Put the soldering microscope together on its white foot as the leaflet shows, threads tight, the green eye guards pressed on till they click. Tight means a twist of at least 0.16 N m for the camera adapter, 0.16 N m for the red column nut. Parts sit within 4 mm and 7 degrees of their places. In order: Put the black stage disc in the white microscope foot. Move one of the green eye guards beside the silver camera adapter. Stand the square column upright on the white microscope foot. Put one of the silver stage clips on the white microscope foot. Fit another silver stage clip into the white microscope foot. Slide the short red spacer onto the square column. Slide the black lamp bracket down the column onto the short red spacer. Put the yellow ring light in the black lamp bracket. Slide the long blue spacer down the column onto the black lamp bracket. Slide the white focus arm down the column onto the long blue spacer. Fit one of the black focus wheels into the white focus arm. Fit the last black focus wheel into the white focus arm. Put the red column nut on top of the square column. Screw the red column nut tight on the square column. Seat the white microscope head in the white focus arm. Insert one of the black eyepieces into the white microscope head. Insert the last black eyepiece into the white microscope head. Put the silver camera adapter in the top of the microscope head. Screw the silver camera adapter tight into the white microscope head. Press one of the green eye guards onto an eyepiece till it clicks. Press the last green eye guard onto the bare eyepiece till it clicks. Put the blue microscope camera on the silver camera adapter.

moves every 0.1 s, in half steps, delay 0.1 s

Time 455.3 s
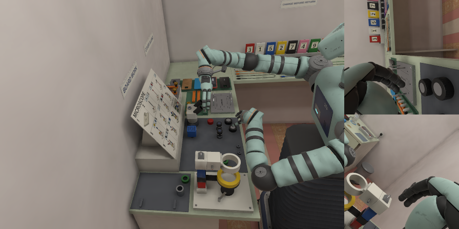C538 R520632429494596473481473406060t513503604i517576605m503576605e581624499 L563699475445574540444504417057t512495604i518426605m504425605e563673368

L505560525499508510500
L502544508
L502526499500500500500
hold
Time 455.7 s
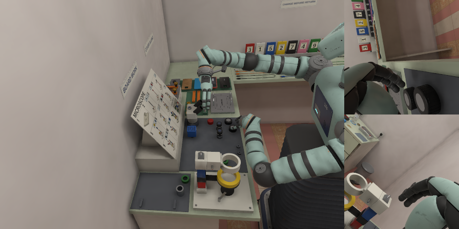C538 R520632429494596473481473406060t513503604i517576605m503576605e581624499 L564711480443571542440499420057t512495604i518426605m504425605e566677371

hold
hold
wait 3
R502496496
hold
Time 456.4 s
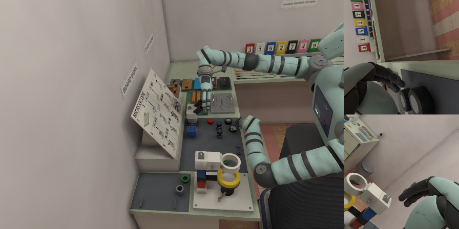C538 R520632429494596473481473406060t513503604i517576605m503576605e581624499 L564712480443571542440500420057t512495604i518426605m504425605e566677371

hold
hold
R503498501 L498508501500502500500t500495500i500505500m500505500
L493518504
L493518504503500501500t500495500i500505500m500505500
